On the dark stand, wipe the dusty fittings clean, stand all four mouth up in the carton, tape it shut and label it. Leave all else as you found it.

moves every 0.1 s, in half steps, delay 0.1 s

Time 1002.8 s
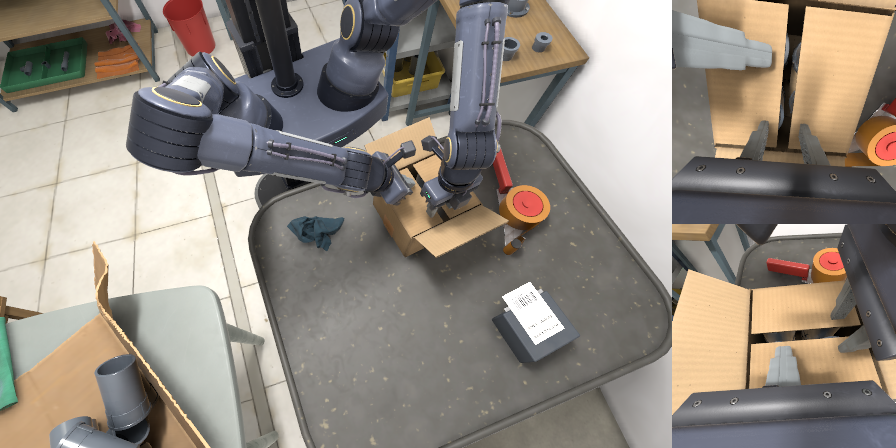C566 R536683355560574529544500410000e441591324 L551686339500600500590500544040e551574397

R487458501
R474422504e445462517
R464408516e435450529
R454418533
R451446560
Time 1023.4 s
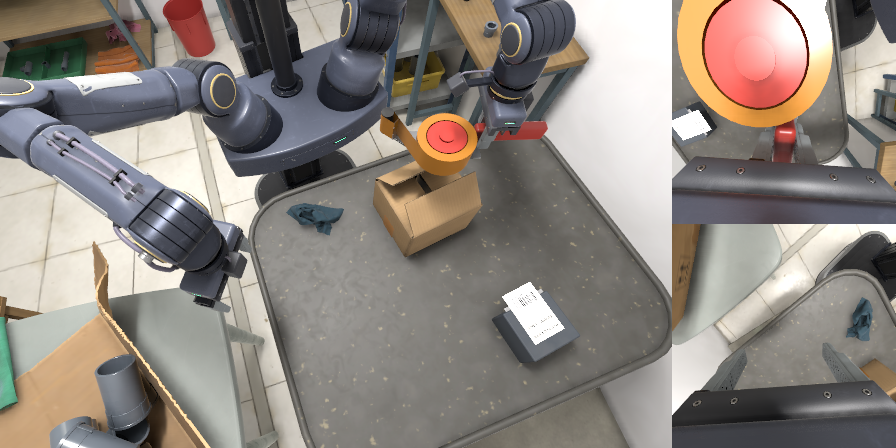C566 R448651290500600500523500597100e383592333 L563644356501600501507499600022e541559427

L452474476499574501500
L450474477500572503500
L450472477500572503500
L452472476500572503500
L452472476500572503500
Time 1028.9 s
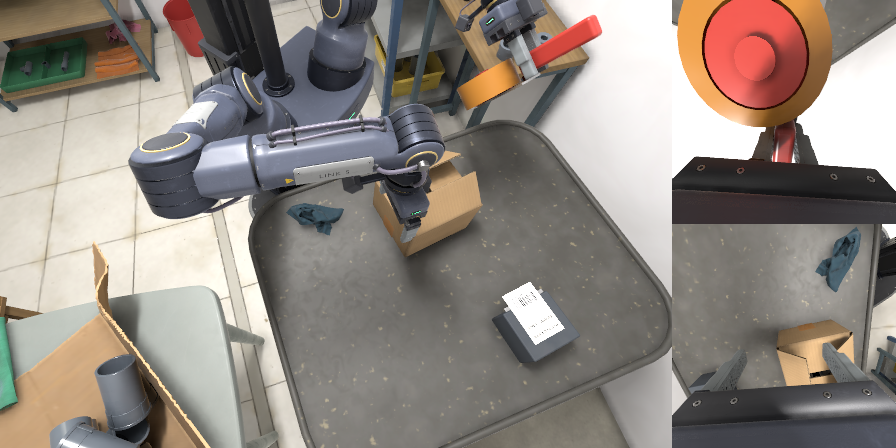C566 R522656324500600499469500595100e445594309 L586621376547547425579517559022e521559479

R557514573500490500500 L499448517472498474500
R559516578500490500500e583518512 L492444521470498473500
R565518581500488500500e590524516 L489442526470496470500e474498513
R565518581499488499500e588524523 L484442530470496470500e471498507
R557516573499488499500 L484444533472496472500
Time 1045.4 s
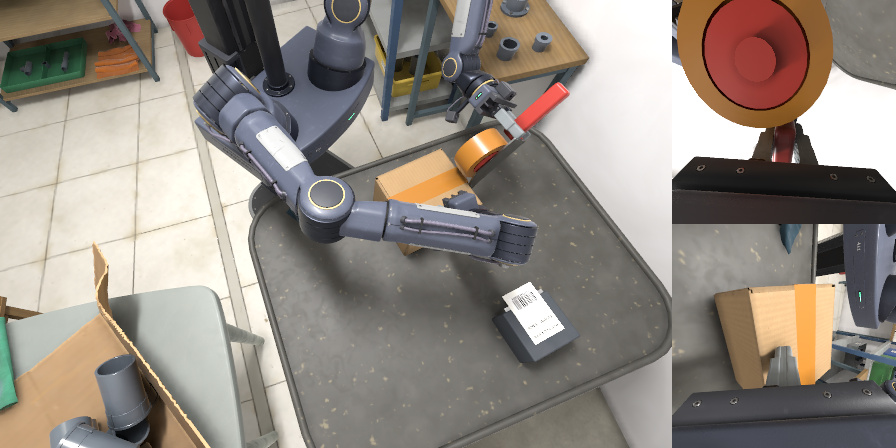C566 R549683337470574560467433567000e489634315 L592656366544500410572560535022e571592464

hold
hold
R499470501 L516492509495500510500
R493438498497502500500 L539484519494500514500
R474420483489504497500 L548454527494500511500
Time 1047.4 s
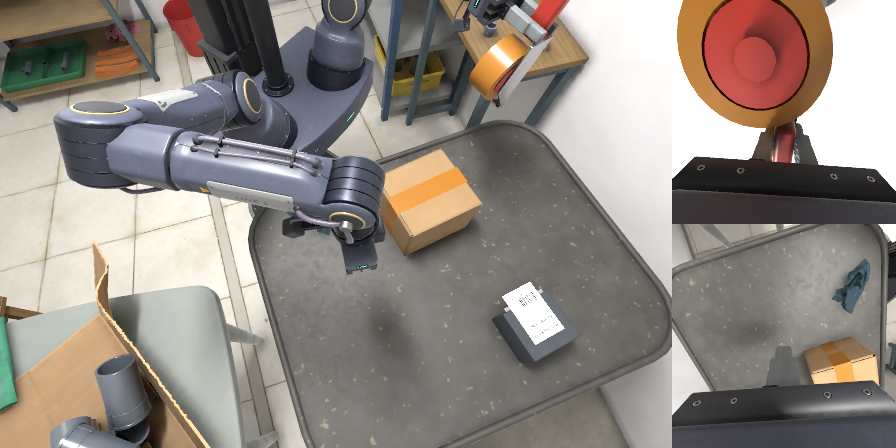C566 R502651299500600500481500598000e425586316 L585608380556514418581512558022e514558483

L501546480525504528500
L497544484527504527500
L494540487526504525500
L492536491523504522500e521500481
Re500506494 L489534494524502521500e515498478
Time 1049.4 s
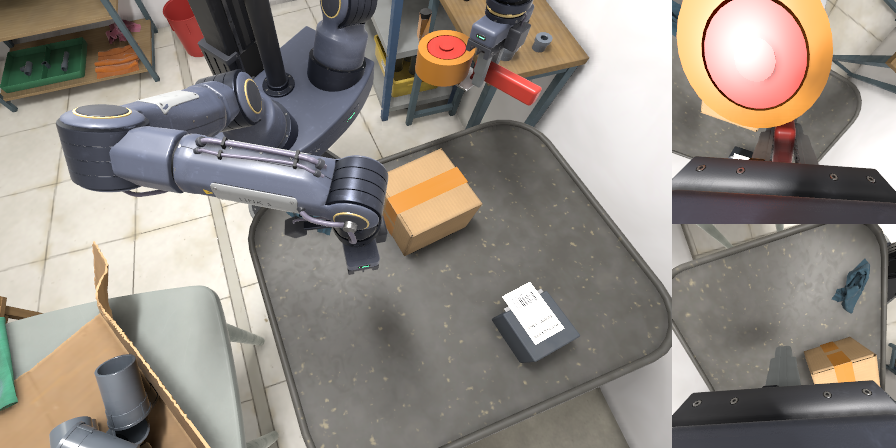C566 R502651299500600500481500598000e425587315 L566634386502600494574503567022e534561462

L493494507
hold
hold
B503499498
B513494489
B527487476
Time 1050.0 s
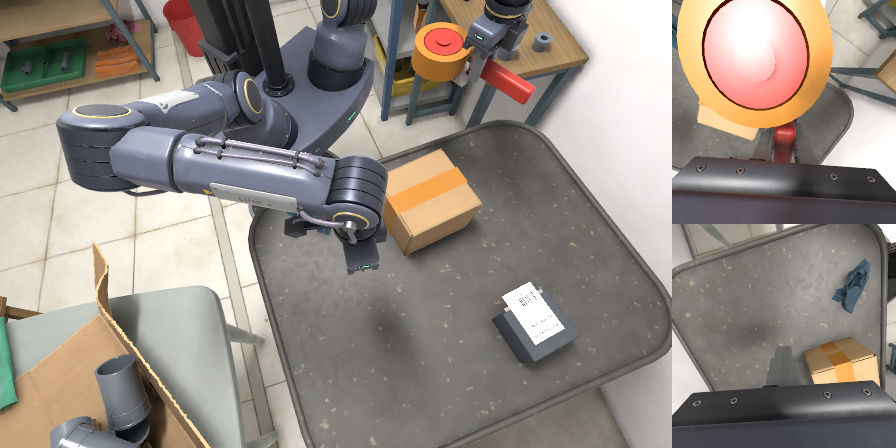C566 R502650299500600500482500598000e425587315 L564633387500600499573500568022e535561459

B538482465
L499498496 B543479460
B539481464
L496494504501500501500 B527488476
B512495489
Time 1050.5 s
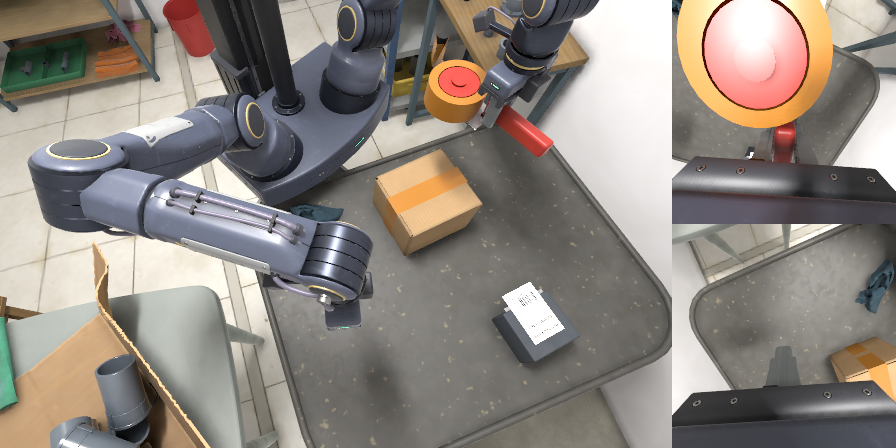C566 R495651276500600500493500600000e421587301 L567633356500600500580500559022e546561432

hold
hold
hold
hold
hold
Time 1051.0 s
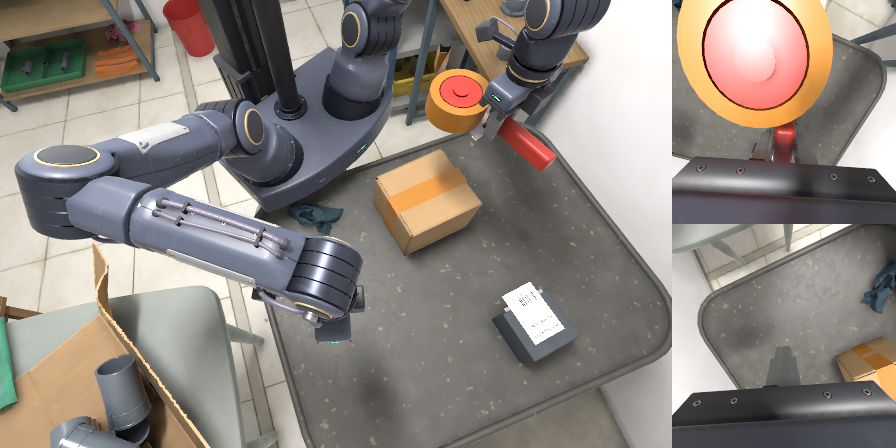C566 R493650274500600500495500600000e419587299 L567633352500600499582500558022e548561428

hold
L515512511501470501500
L529530517501442501500
L536540522501428501500
L536540522501428501500
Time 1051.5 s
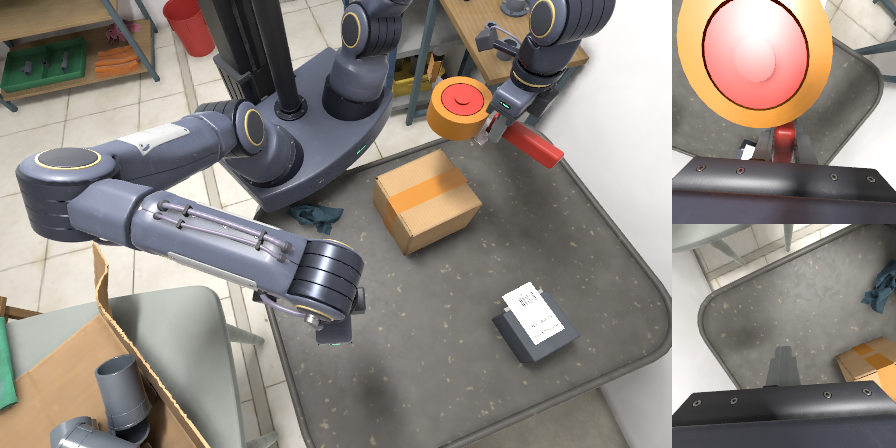C566 R493651273500600500495500600000e419587299 L570636353500600500568500573022e548561427

L537538523501426501500
L537538523501428501500
L537538523500426503500
L536538522499428501500
L536538522499428501500
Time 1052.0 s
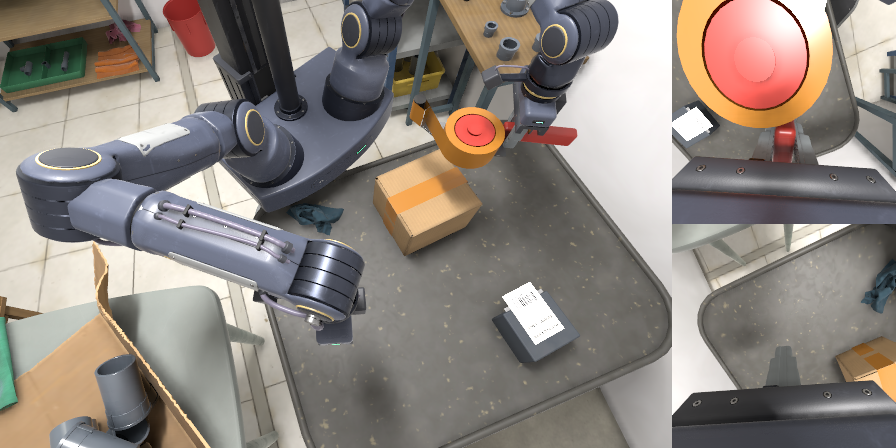C566 R493651273500600500495500600000e419587299 L580647359500600501509499600022e549562426

L536538522500428500500
L536538522500426503500
L536538522499426501500
L537538520499428501500
L537538520500428500500
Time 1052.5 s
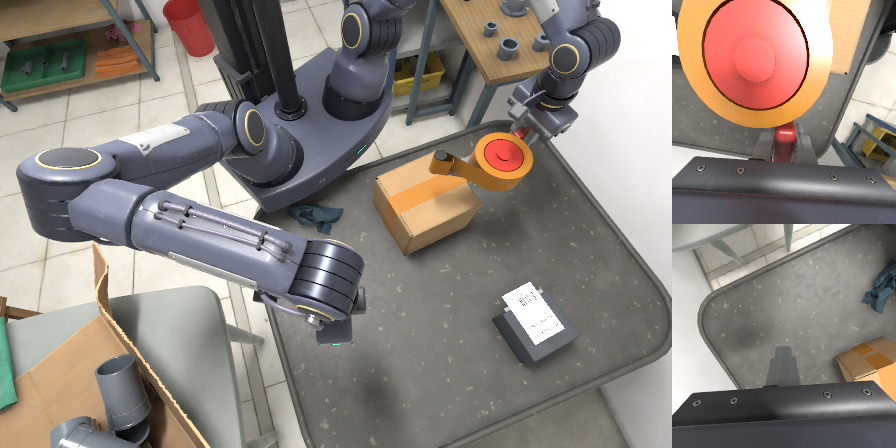C566 R493651273500600500495500600000e419587299 L589658364500600501446499584022e552564422

L536538519500428500500
L536538522497426500500
L534538520497428500500
L533540519497428500500
L527544516499430499500
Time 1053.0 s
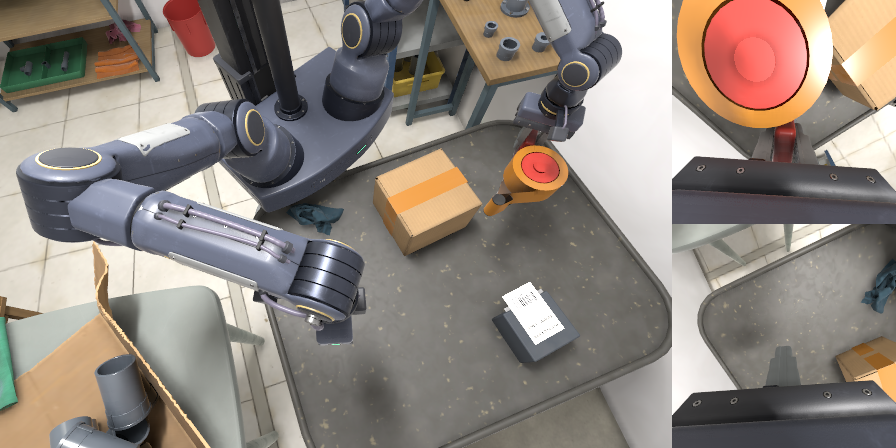C566 R493651274500600500495500600000e419587299 L599669369499600501406499533022e555567416

L525550516499436499500
L519570512499462499500e531530475
L514592509497486500500
L507606505
L503608503
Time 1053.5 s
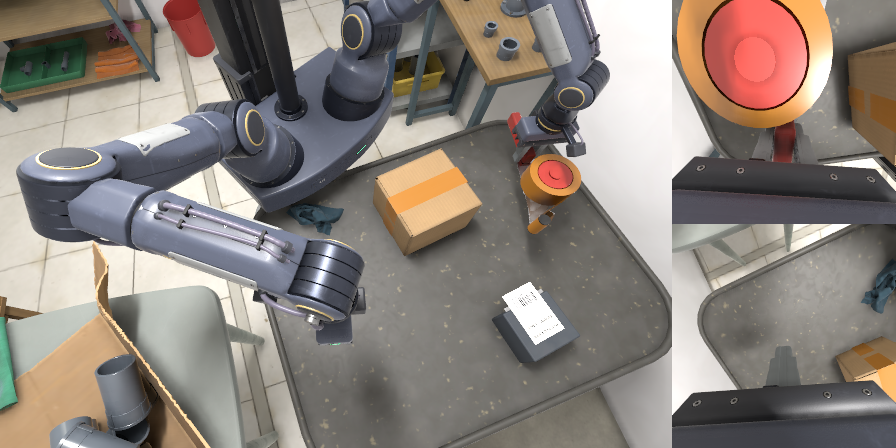C566 R493651274500600500495500600000e419587299 L605687372499600501401499490022e562574408

L499606501
L497600500
L497576500
L499548499496500496526
L500522500
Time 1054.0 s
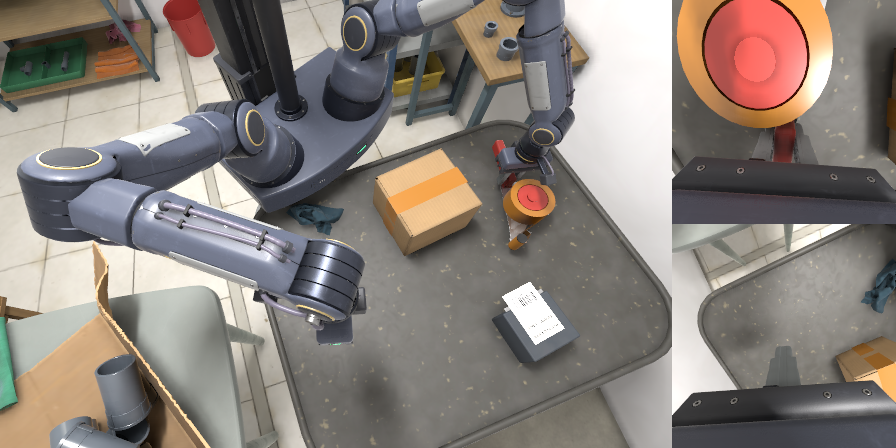C566 R493651273500600500495500600000e419587299 L605713372498600501400499490022e572589398

L499508501
hold
hold
L500496500
hold
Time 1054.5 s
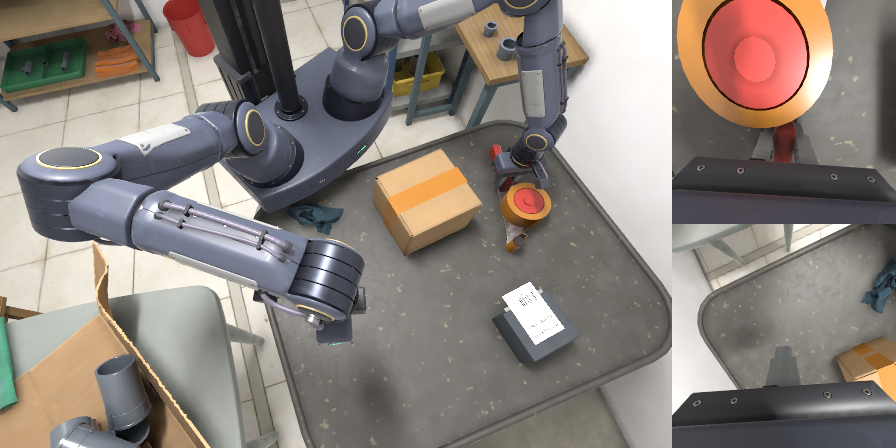C566 R493651274500600500495500600000e419587299 L605717372500600501401500490022e573591397

hold
hold
hold
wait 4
L499498499
hold
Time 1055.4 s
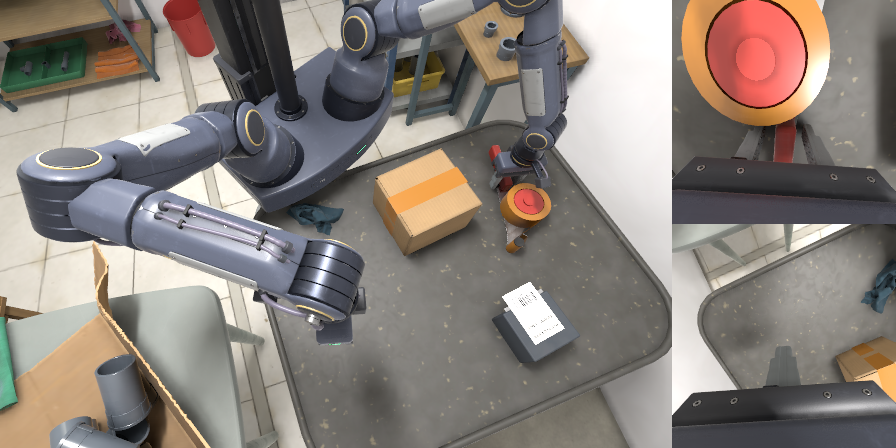C566 R493651274500600500495500600000e419587299 L605716372500600500401500490048e573590397

hold
hold
L500452503
L500404503e470440538
L499378501
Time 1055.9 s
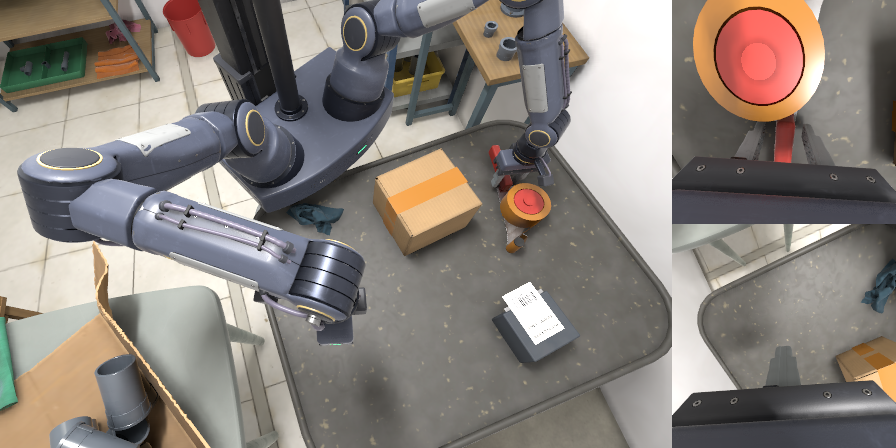C566 R494651273500600500495500600000e419587299 L606710372501600500401500490048e572588398

L497382500499498501482
L495392488497494503500
L492408473493484507500
L486436451481466512500
L481466434469446517500
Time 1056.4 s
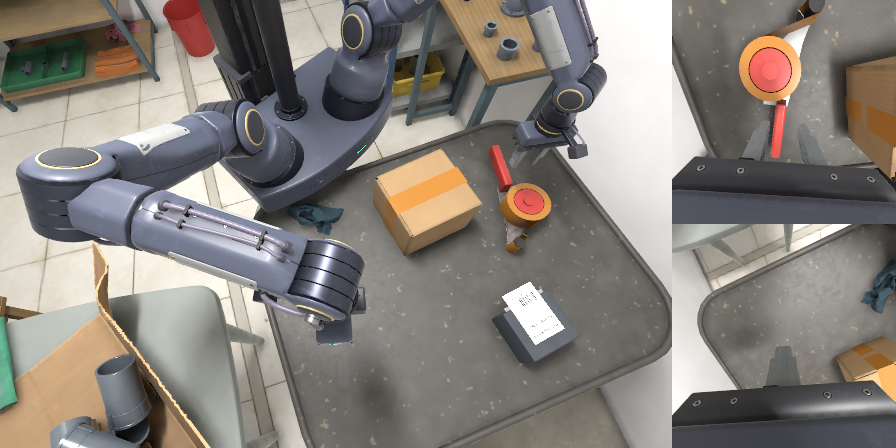C566 R493651274500600500495500600000e419587299 L604683368498600495402497482030e562573409

L479486422464436519500
L478492418464434519500
L478492415464434519500
L479494414462434521500
L481492415462434521500e506506495
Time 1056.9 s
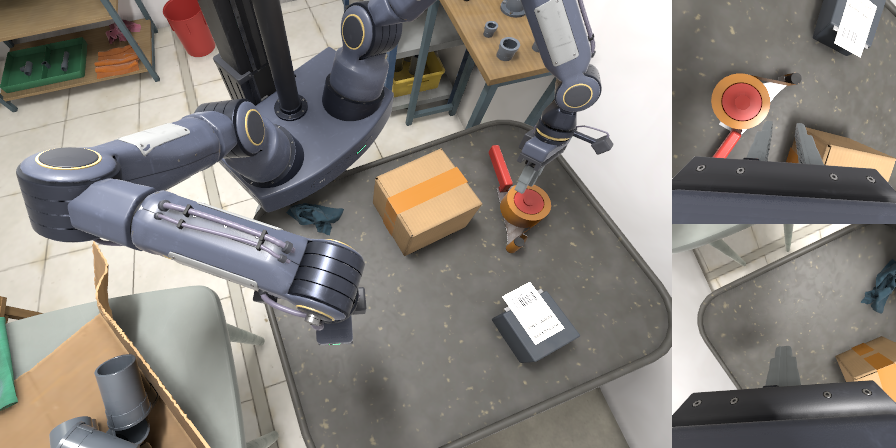C566 R493651274500600500495500600000e419587299 L599680347494592462428469437030e562573411

L481492415462434521500e501504486
L482490414462436518500e502508485
L486492421465438518500e520518501
L489494446474454513500e532522514
L495496470484470509500
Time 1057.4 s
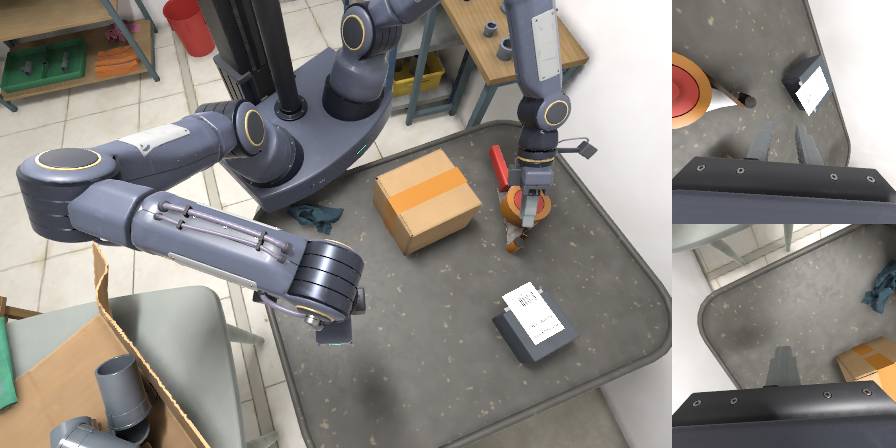C566 R493651273500600500495500600000e419587299 L594678325509575435477438425030e563575409

L497496479488480505500
L493502480491484505500
L491502481491484505500e575564554
L494496481491482505500e580578560
L501492483488482505500e563572546
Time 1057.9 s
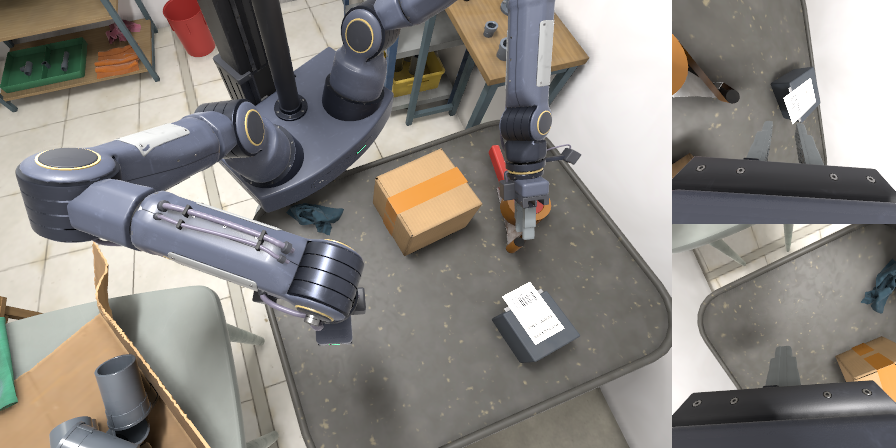C566 R493651273500600500495500600000e419587299 L593678319517570431494431428030e575583417

L493492466483472508500e561592520
L489496443472454514500e574644498
L488506436469448514500e570670483
L490526444475460511500e546666464
L489546461487480504500e524644467
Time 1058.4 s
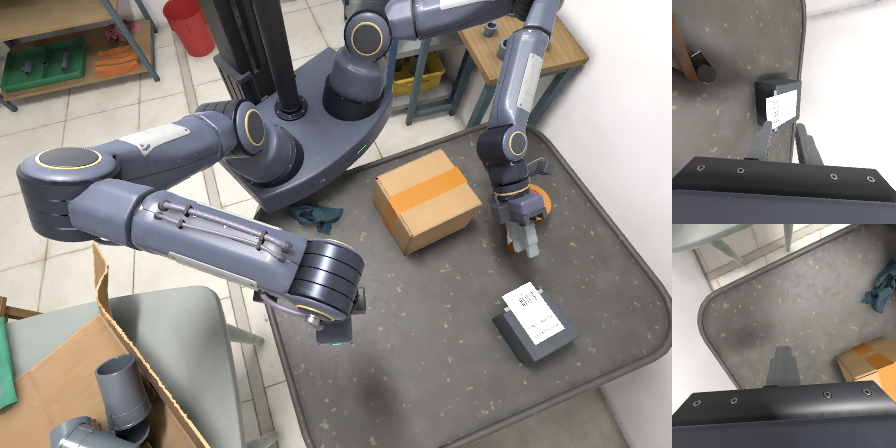C566 R493651273500600500495500600000e419587299 L591679308534560427522420445030e593613421

Re501500499 L489564472e511634477
Re500500500 L491554484497498500500e504598486
Le499548493
L497504500
hold
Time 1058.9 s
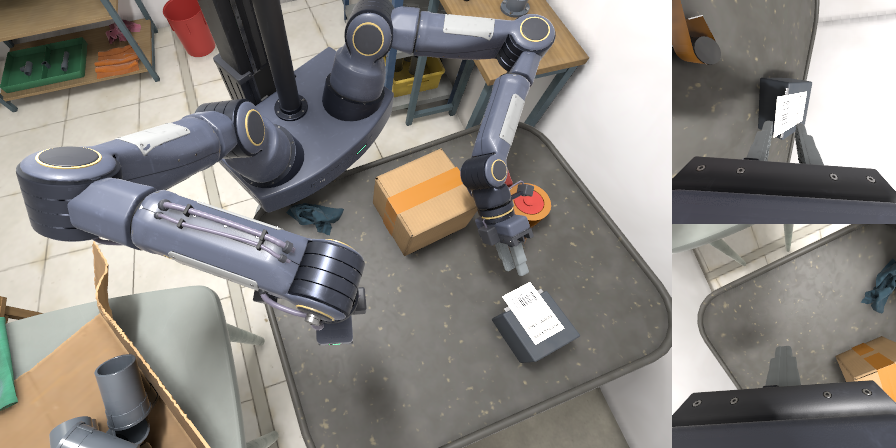C566 R493651274500600500495500600000e419587299 L590690303538557427527418449030e596640417

L499500501500500500497
L502508493500502500497e499514496
L506524476500504500500e496540490
L510534467500504500500e491562481
L510532467500504500500e490560482
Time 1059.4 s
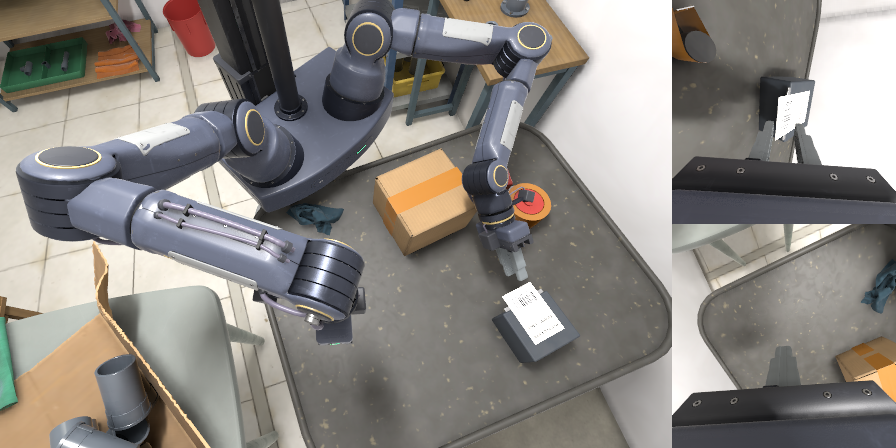C566 R493650274500600500495500600000e419587299 L591693299536557427526418449027e596644415

L510526469e488556484
L510518472499502499473e487552485
L508510482e489538488
L505500493e495516494
L501492499e499500496
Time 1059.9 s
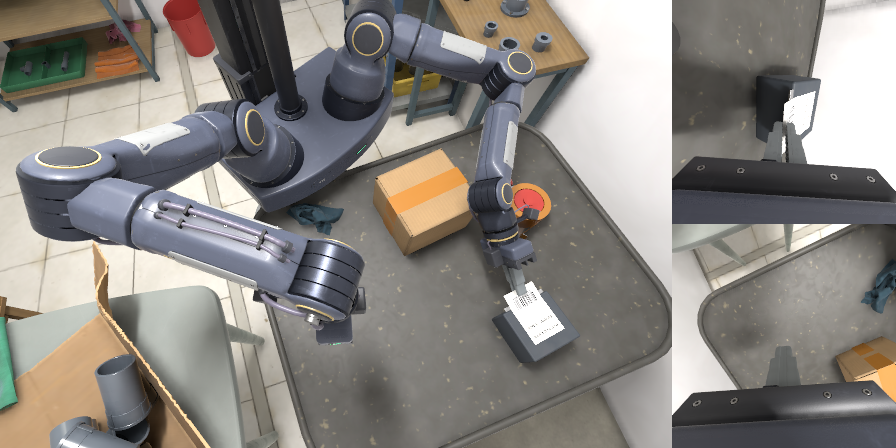C566 R493650274500600500495500600000e419587299 L593697292535557426524417449003e593657411

L501500501
L500498503
L498496504
L498496504
L497494505
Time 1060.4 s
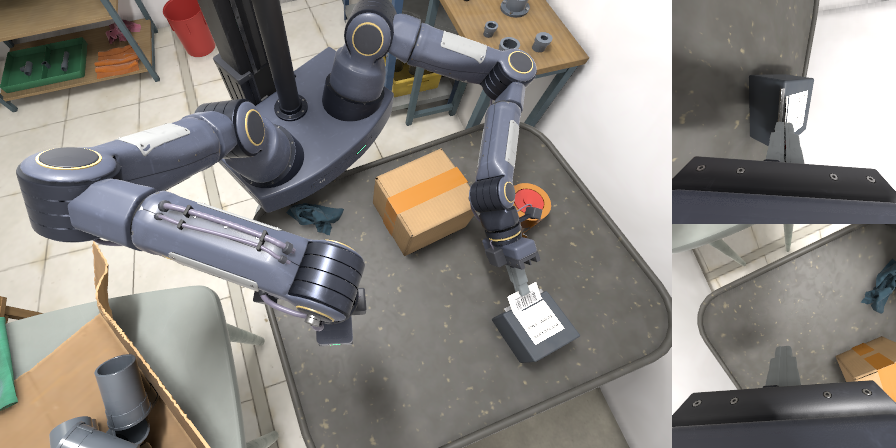C566 R493651273500600500495500600000e420587299 L594696292536556425524417449000e593656411

L497492505
L498494504
hold
hold
L500496503
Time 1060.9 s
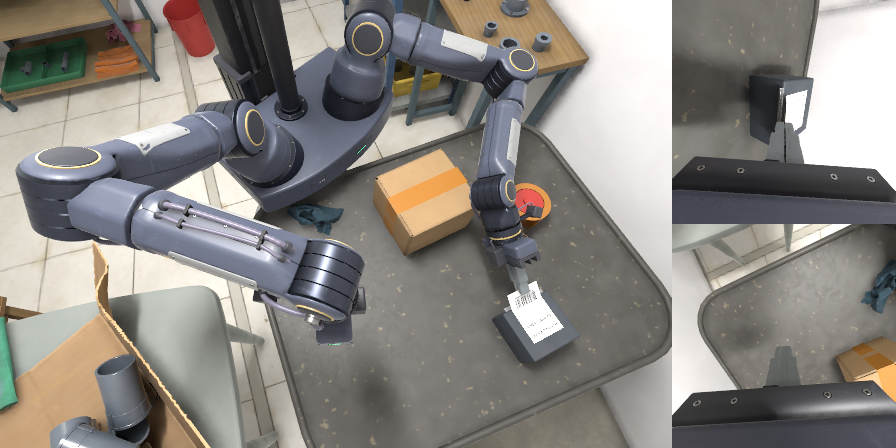C566 R493651273500600500495500600000e419587299 L594695292535557426524418449000e593655411

L497480508
L493458517
L490434519
L493418517
L494402511
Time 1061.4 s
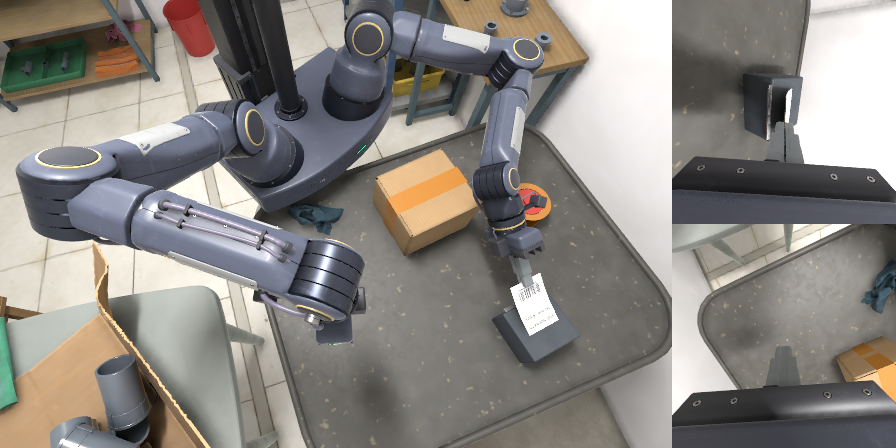C566 R493651274500600500495500600000e419587299 L592685295535557426525418449000e594650413

L492392512500502500500
L482400524500512500500
R502500509500504500500 L469422541500526500500
R513506545503518495500 L459450559500544500500e510470583
R527514584505534490500 L447474569501558501500e506480597
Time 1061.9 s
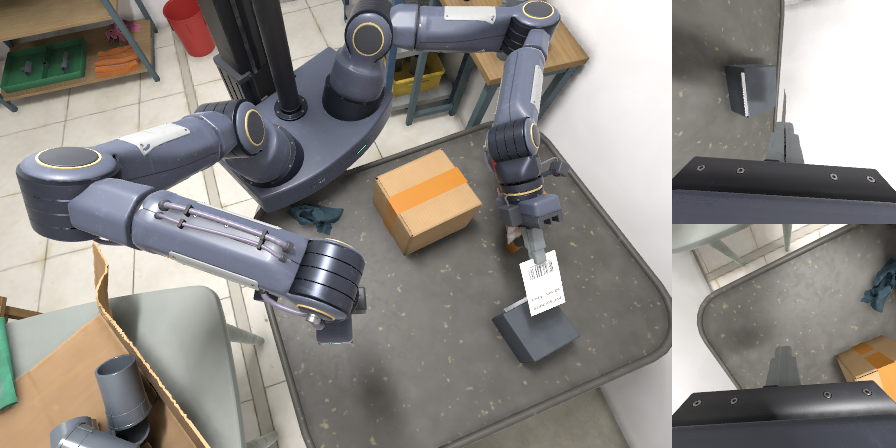C566 R494651275500600500497500600000e420587299 L588662301526557422518418446000e596634419

R532518605506544489500 L441490577501564501500e502496598
R535520611509546489500 L438492580500566500500e498516591
R536518610511546488500 L437492583499568501500e494546578
R535520605512546489500 L437494583499568501500e494566559
R534518607513546491500 L436492584499568501500e492574539
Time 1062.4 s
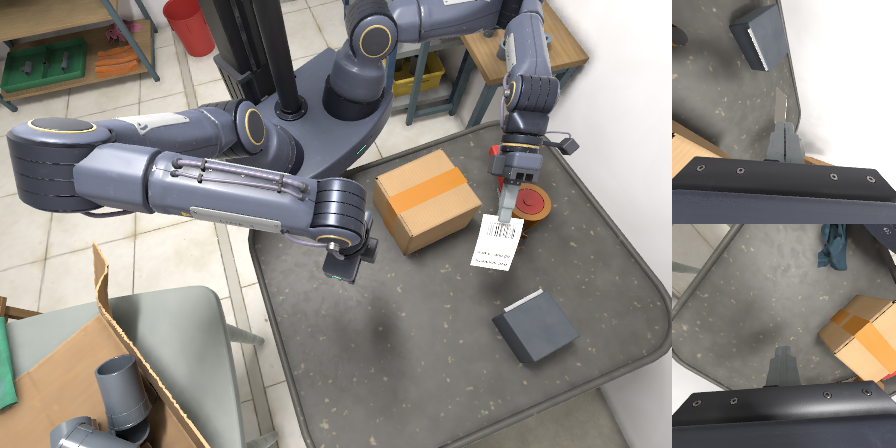C566 R503656301511599505535492593000e420581305 L573660321480558421486419444000e597635443

R534518607515546489500 L436492587499568501500e491566526
R534520607515544489500 L437494589499568501500e492558515
R534520609516546491500 L437494591500568500500e494548505
R534518609517546492500 L438494593500568500500
R535518608519544491500 L440500594501564501500
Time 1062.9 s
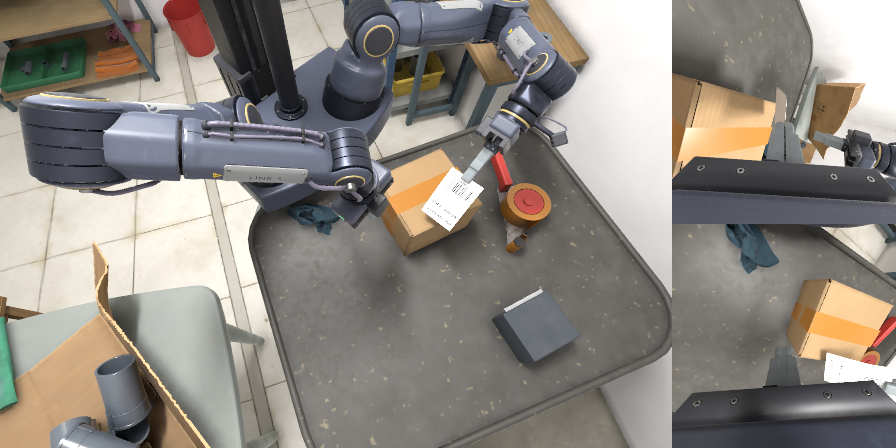C566 R512661328521597511568477570000e427575308 L557658344440558444457418461000e595649450

R535518608519544491500 L440510594501546501500
R531518601517540492500e560488510 L441518587501524501500e482528546
R519510566512526495500 L461514559
hold
L496502501500502500500
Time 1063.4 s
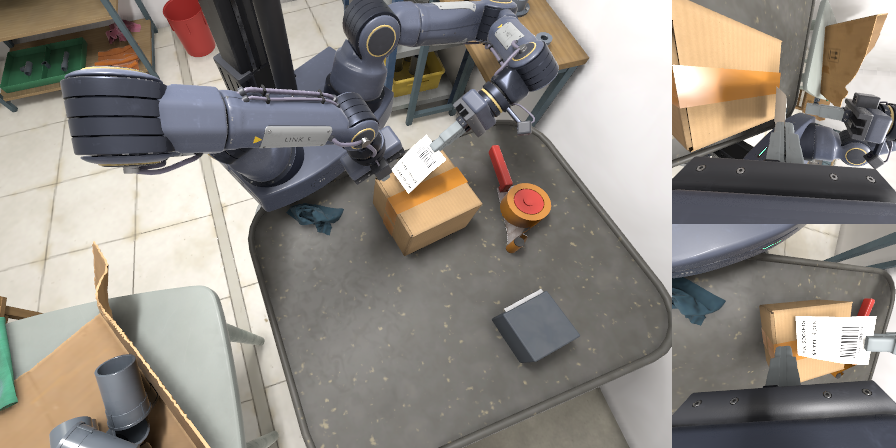C566 R519665350530594515584466542000e440571312 L545660363427557462449418474000e592655457

hold
hold
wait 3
R499500499
hold
hold
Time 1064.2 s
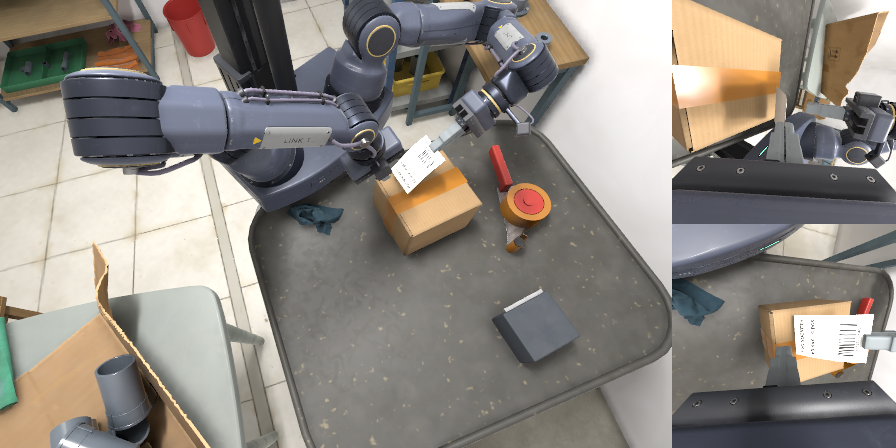C566 R519665350531594515584466542000e440571312 L545660363427557463449418475000e592656457

hold
L500518500
R503502503 L501538501
R526522514 L507544505
R550544525 L511536506
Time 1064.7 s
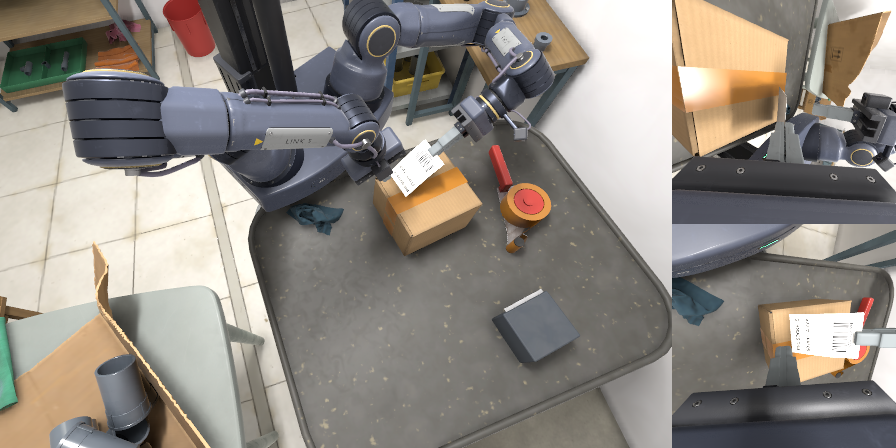C566 R520666350531594515584466542000e440571311 L545665363427557463449418475000e591658458

R561556532 L515532508
R558554531500502500500 L515532508
R543548524 L512532508e490522507
R526540514 L508532506e490524507
R511522506 L504530504
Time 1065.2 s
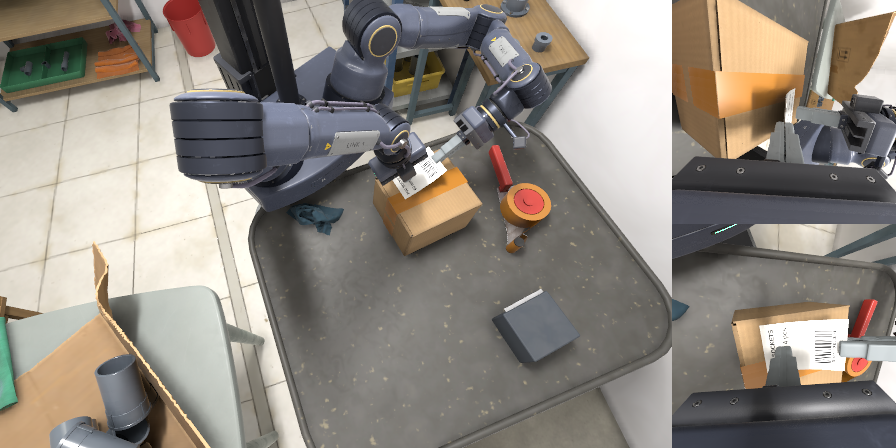C566 R533680357530594515584466542000e464577310 L549674365426557463449418475000e589663461

R503508503 L503524503
R499504501 L500514503
R497510500 L499506501501502499500
R497510500 L497500500
R497506500 L497498500500500500514
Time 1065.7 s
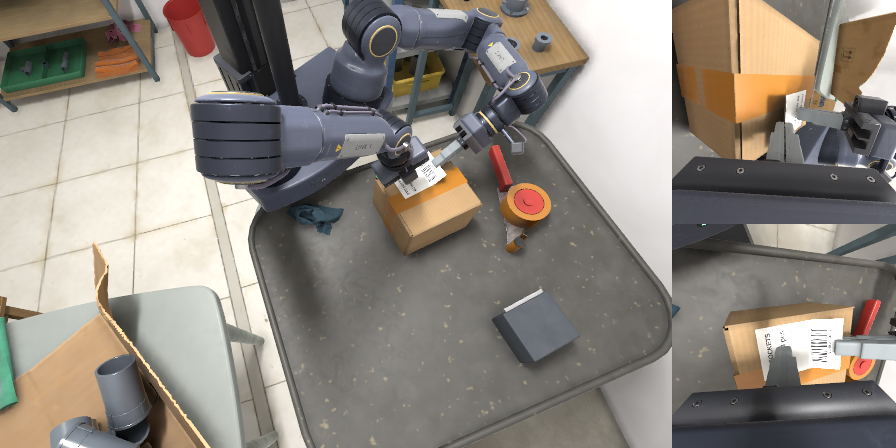C566 R535683358531594515584466542000e469579311 L550679365427557464449418475000e587666462

L497496500500500500500
hold
L497496500
L500494503
L512484508
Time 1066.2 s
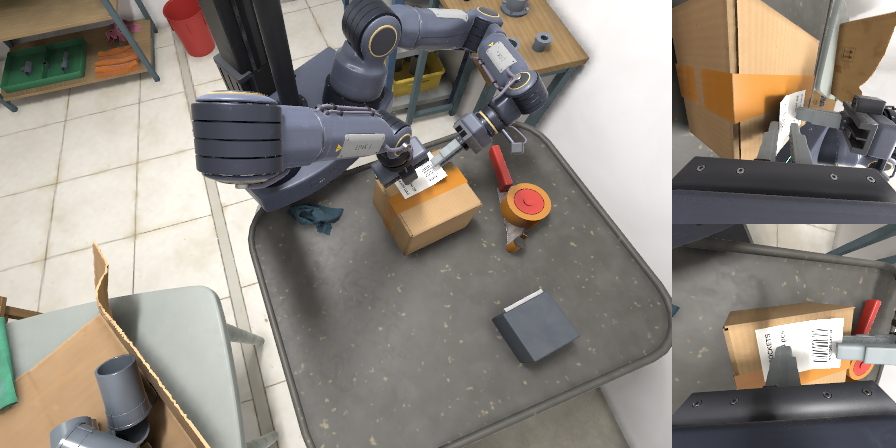C566 R535683358531594515584466542000e469579311 L550678365427557464449418474014e587665462

R497504500 L526476514500500500540
L539462519500500500540
L543454524500500500532e504476510
R497492500 L551440527e505470509
R503480503e493502493 L555432529e507462507
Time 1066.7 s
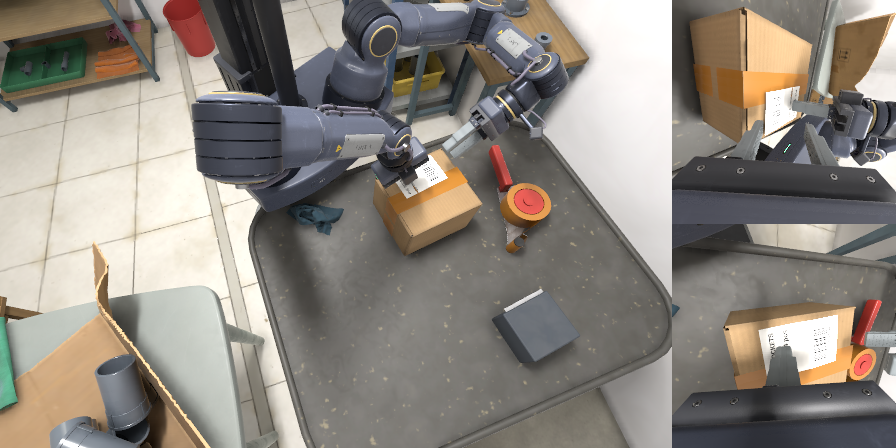C566 R535683358531594515584466542000e469579311 L558670370427557463449418475054e588661464

R527476516 L558424529e510452505
R551482527 L558424531e510452499
R543498524 L558424531
R522512513 L555428529
R503520503 L532454517
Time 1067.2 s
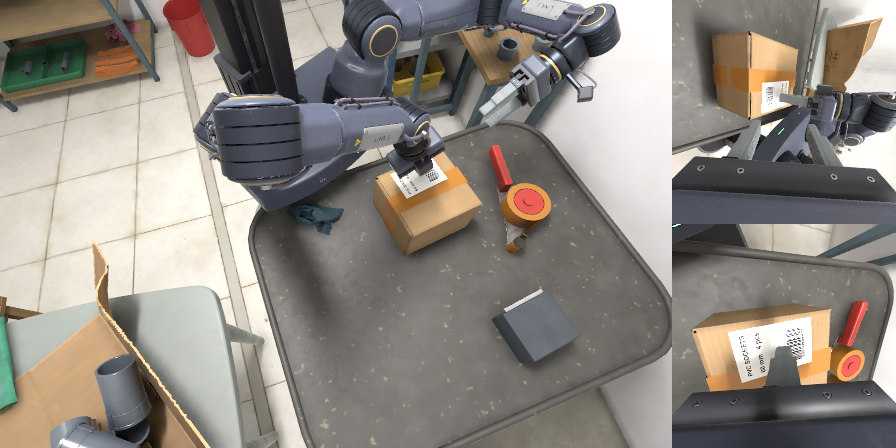C566 R543680362530594515584466542000e474581311 L574651377427557463449418475060e590650465

R499518501 L511480506
R497510500
R497506500
hold
R497502500
R497492500
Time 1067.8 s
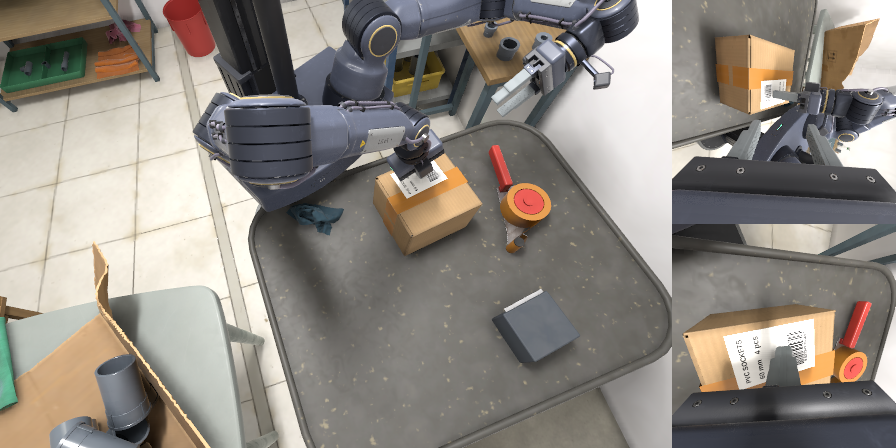C566 R543683362531594515584466542000e477582312 L577647379426557464449418475060e590645465

R503480503
R529466514
R551466527
R545492524
R522524513
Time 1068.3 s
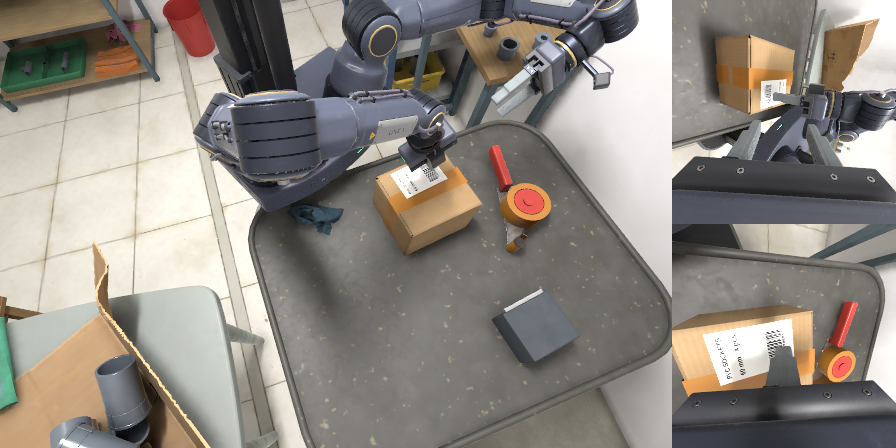C566 R550678365531594515584466542000e479582314 L577647379426557464449418475060e590645465

R504532502
R499522501
R497510500e506510495
R497506500
R497504500
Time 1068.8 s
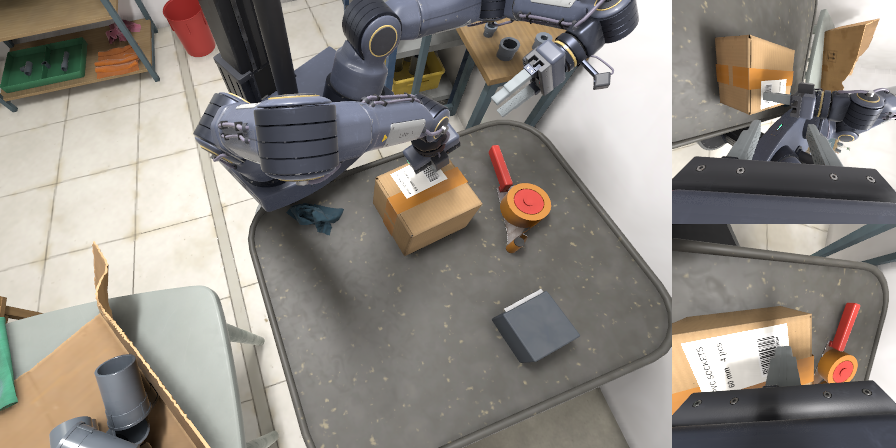C566 R552683366531594515584466542000e484585315 L577647379427557464449418475060e590645465

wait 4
L496498498
hold
hold
hold
R483470493500500500540
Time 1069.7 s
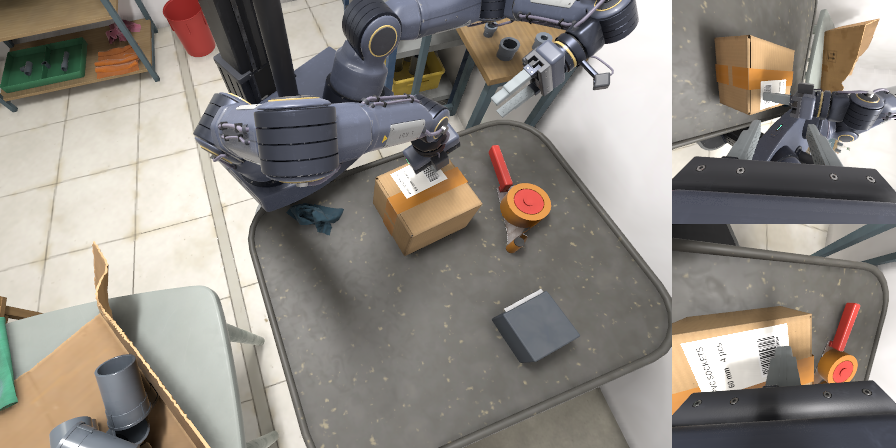C566 R552683366531594515584466542000e484585315 L577647379426557464449418475060e591645465

R468436486500500500540
R443418473501500499540
R425426465500500500540
R414430458500500500540e382464482
R414432458500500500540e379470491
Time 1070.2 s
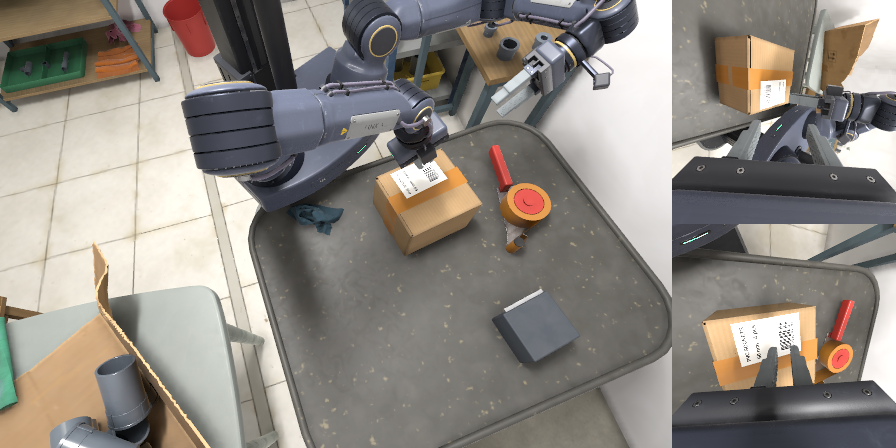C566 R540668360531594515584465542023e468577312 L577647379426557464449418475060e591645465

R413430457501500501539
R420436462
R446458476
R476486492
R496498498
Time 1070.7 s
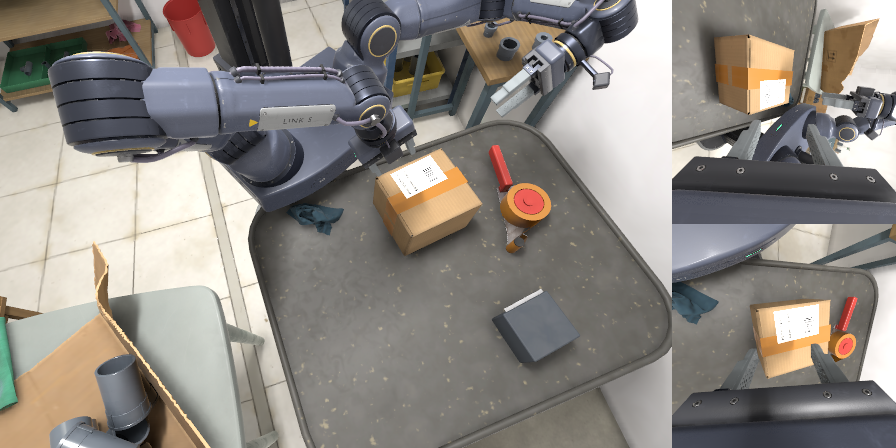C566 R523654352531594515584465541070e438569314 L577647379426557464449418475060e591646465

hold
hold
hold
hold
hold
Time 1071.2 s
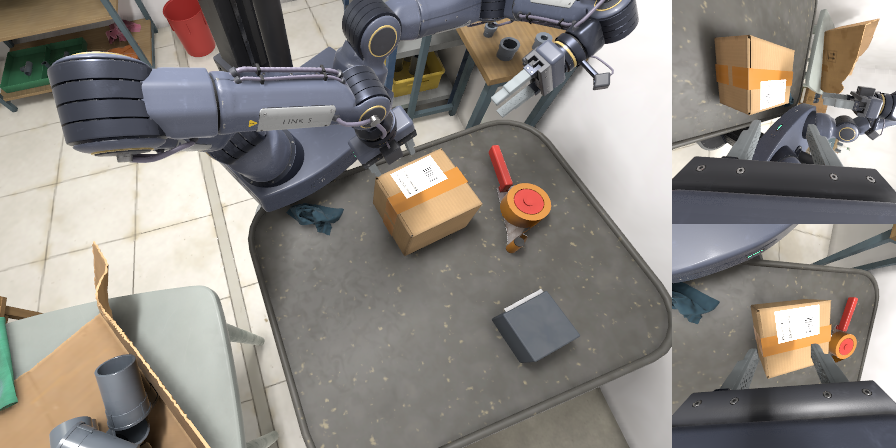C566 R523654352531594516584466541070e438569314 L577647379426557464449418475060e591645465

hold
hold
hold
hold
hold
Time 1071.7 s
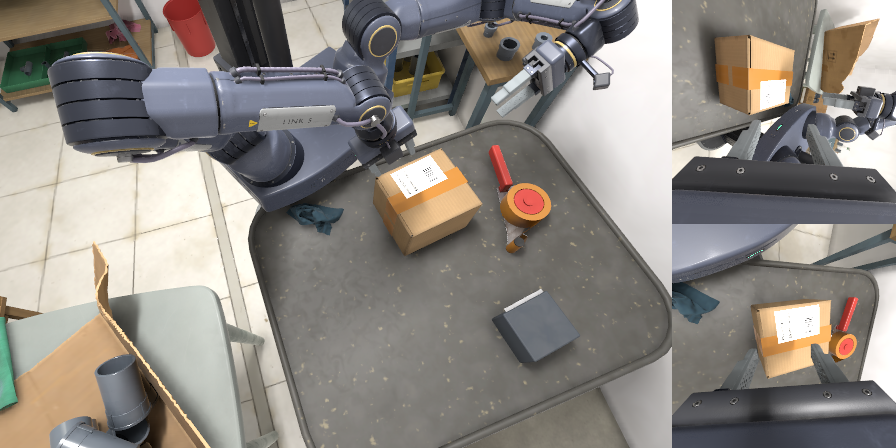C566 R523654352531594516584466541070e438569314 L577647379426557464449418475060e591645465

done
